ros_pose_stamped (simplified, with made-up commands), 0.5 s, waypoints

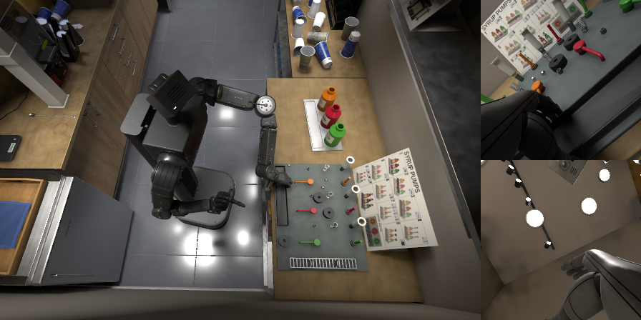R 353 -246 371, 80 -18 57, -57 2 82, 81, tips 13 -10 103, 18 89 104, 3 90 105, -11 90 102, -24 88 86. L 534 -26 26, 0 -1 -100, -98 -22 0, 60, tips 13 -2 105, 18 -74 105, 3 -76 105, -10 -76 102, -24 -79 90. Base. Camera 439 -481 1275, -11 40 -91, 97 23 -1
right_pose: {position: {x: 0.3527, y: -0.2462, z: 0.3714}, orientation: {x: 0.378, y: 0.272, z: 0.587, w: 0.662}}
right_gripper: {position: 0.0806}
right_thumb: {thumb_x: 0.0125, thumb_y: -0.0104, thumb_z: 0.1033}
right_index: {index_x: 0.0177, index_y: 0.0891, index_z: 0.1042}
right_middle: {middle_x: 0.0033, middle_y: 0.0897, middle_z: 0.1053}
right_ring: {ring_x: -0.0105, ring_y: 0.0900, ring_z: 0.1022}
right_little: {little_x: -0.0237, little_y: 0.0879, little_z: 0.0857}
left_pose: {position: {x: 0.5337, y: -0.0264, z: 0.0257}, orientation: {x: 0.780, y: -0.626, z: 0.002, w: 0.002}}
left_gripper: {position: 0.0602}
left_thumb: {thumb_x: 0.0129, thumb_y: -0.0022, thumb_z: 0.1047}
left_index: {index_x: 0.0176, index_y: -0.0741, index_z: 0.1051}
left_middle: {middle_x: 0.0035, middle_y: -0.0758, middle_z: 0.1052}
left_ring: {ring_x: -0.0104, ring_y: -0.0763, ring_z: 0.1021}
left_little: {little_x: -0.0235, little_y: -0.0786, little_z: 0.0903}
base: {forward: 0.0000, left: 0.0000, turn_left: 0.000}

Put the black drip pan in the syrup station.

right_pose: {position: {x: 0.3527, y: -0.2468, z: 0.3712}, orientation: {x: 0.378, y: 0.277, z: 0.588, w: 0.659}}
right_thumb: {thumb_x: 0.0125, thumb_y: -0.0103, thumb_z: 0.1033}
right_index: {index_x: 0.0178, index_y: 0.0890, index_z: 0.1043}
right_middle: {middle_x: 0.0033, middle_y: 0.0896, middle_z: 0.1053}
right_ring: {ring_x: -0.0106, ring_y: 0.0899, ring_z: 0.1022}
left_pose: {position: {x: 0.5338, y: -0.0263, z: 0.0259}, orientation: {x: 0.777, y: -0.629, z: 0.001, w: 0.005}}
left_gripper: {position: 0.0521}
left_thumb: {thumb_x: 0.0129, thumb_y: -0.0057, thumb_z: 0.1047}
left_index: {index_x: 0.0176, index_y: -0.0702, index_z: 0.1052}
left_middle: {middle_x: 0.0035, middle_y: -0.0684, middle_z: 0.1053}
left_ring: {ring_x: -0.0104, ring_y: -0.0661, ring_z: 0.1021}
left_little: {little_x: -0.0230, little_y: -0.0677, little_z: 0.0917}
